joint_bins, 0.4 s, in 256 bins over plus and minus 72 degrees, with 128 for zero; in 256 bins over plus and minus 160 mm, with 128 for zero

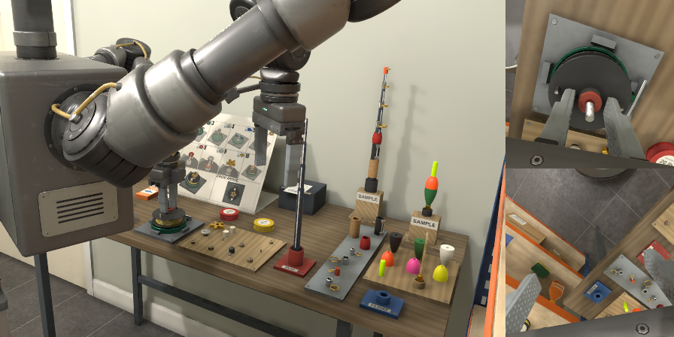R joints 142 43 -112 139 -72 36 -160, 356 -269 314, -1 0 -100, 26 97 0, 110. L joints 99 30 -116 128 -68 -7 121, 404 211 63, 1 -1 -100, 90 45 0, 32. Torso joints 703. Camera -159 -835 561, 60 73 -31, 78 -62 4

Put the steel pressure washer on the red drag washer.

128 128 128 128 128 128 127 255 133 120 131 122 128 137 132 81 128
